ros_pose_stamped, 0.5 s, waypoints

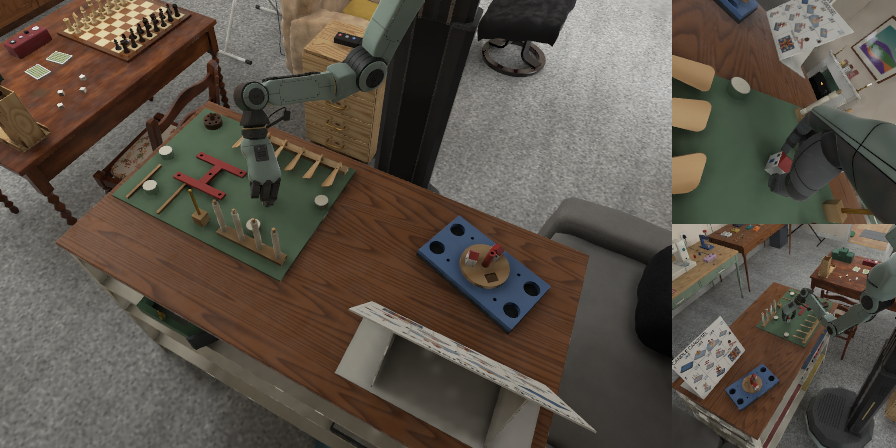R 612 -252 921, 15 -15 -98, 71 70 0, 23, tips 20 27 149, 20 85 150, 8 52 90, -13 48 79. Base. Camera 1226 194 1851, -53 -20 -82, -38 92 2
pose: {position: {x: 0.6118, y: -0.2521, z: 0.9212}, orientation: {x: 0.385, y: 0.917, z: -0.040, w: 0.096}}
gripper: {position: 0.0229}
thumb: {thumb_x: 0.0195, thumb_y: 0.0268, thumb_z: 0.1487}
index: {index_x: 0.0196, index_y: 0.0854, index_z: 0.1503}
middle: {middle_x: 0.0078, middle_y: 0.0522, middle_z: 0.0901}
ring: {ring_x: -0.0133, ring_y: 0.0485, ring_z: 0.0794}
base: {forward: 0.0000, left: 0.0000, turn_left: 0.000}

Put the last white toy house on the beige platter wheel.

pose: {position: {x: 0.6117, y: -0.2521, z: 0.9207}, orientation: {x: 0.385, y: 0.917, z: -0.040, w: 0.097}}
gripper: {position: 0.0121}
thumb: {thumb_x: 0.0196, thumb_y: 0.0343, thumb_z: 0.1488}
index: {index_x: 0.0210, index_y: 0.0771, index_z: 0.1504}
middle: {middle_x: 0.0077, middle_y: 0.0526, middle_z: 0.0895}
ring: {ring_x: -0.0133, ring_y: 0.0484, ring_z: 0.0791}
base: {forward: 0.0002, left: 0.0000, turn_left: 0.000}
